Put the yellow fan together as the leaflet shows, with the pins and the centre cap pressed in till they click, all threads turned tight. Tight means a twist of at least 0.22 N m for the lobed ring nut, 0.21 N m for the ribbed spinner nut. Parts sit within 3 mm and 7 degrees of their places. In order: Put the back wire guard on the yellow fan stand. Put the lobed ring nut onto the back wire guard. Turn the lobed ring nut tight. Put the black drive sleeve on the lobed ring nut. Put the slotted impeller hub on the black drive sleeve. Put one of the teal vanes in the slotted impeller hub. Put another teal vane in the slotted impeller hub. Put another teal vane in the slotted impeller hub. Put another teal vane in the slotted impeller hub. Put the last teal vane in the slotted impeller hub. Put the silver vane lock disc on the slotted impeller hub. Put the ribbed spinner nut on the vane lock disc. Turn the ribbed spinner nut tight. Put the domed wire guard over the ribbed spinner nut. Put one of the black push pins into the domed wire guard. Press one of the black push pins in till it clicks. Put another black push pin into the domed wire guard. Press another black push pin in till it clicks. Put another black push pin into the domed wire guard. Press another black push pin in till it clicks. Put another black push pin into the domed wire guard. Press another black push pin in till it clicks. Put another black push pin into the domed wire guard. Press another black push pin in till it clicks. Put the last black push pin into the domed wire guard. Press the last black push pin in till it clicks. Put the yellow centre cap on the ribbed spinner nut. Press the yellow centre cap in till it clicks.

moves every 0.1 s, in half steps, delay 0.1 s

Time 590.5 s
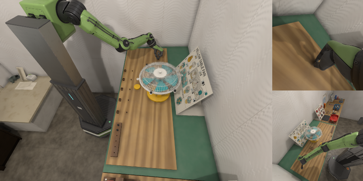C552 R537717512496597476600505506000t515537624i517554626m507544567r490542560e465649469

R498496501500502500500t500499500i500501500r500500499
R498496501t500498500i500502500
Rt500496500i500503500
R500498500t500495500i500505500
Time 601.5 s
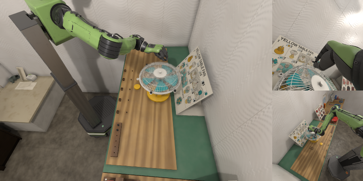C552 R535649421557579477572439466000t516537624i516558625m507544565r490542557e466592383

B500500425
B500500430
B500500435
B500500443
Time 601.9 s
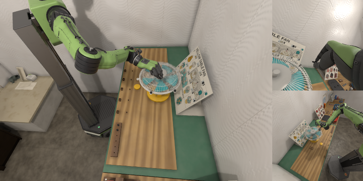C552 R522649384550579466562439451000t516537624i516558625m507544565r490542557e446592361

B500500453
B500500462
B500500472
R500498502 B500500483
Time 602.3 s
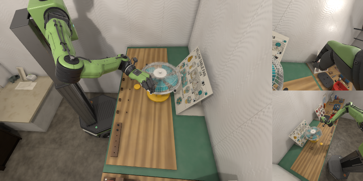C552 R510649363545579459555439443000t516537624i516558625m507544565r490542557e431592350

R502498502
hold
hold
hold
